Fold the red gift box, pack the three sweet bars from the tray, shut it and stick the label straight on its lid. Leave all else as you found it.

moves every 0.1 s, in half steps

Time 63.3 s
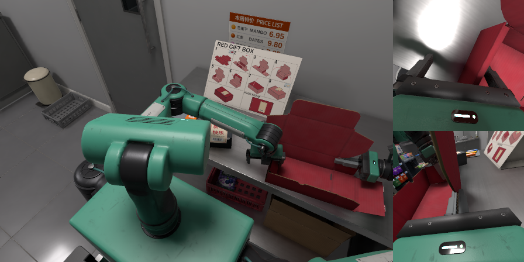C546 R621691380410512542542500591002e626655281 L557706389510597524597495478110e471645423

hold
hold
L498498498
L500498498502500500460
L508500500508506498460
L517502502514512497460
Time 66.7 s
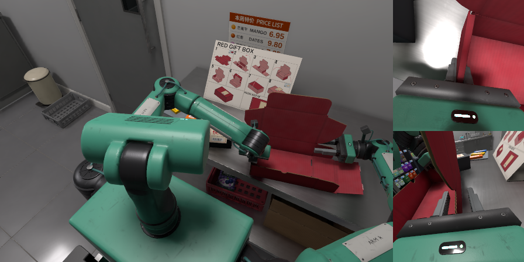C546 R605689398405512528528501596040e621655301 L547706399513589543596500471009e464640426

R443498557500488500500e462512582 L443498529500484498500
R442506555500488500500e455516583 L444508526500486500500
R445512549500488500500 L448516524500486500500
R466510530 L468512515
L485510507
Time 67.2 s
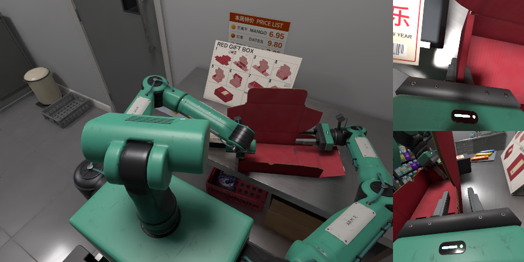C546 R592691411402512518518501598040e611658318 L535707405508590543599499483009e453640430

R500498498502500500500
hold
hold
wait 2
L497504503
L495502503
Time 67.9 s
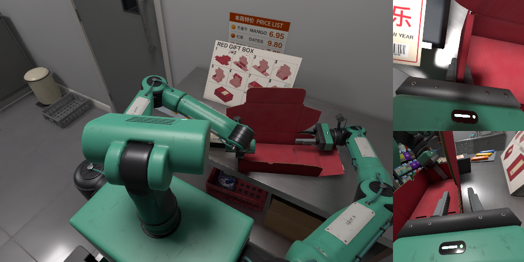C546 R593691411402512518518500598040e611658319 L534707405508590543599499483009e452640431

hold
hold
hold
R523504493499502494500 L498502502505502503500
R550508487498504490500 L500502502505502505500
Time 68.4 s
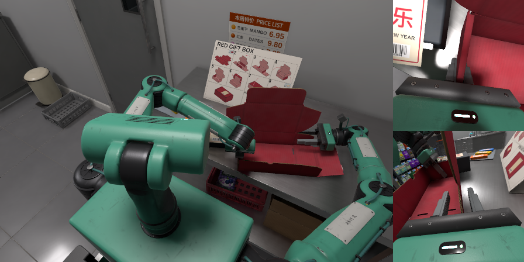C546 R596692410403515518519500598040e611658319 L534707406506590543599501483009e453640430

R562510485497506488500
R555512480497504488500
R528512459497498488500 L498504500
R497514437498494490500
R467508433498494490500e546470427
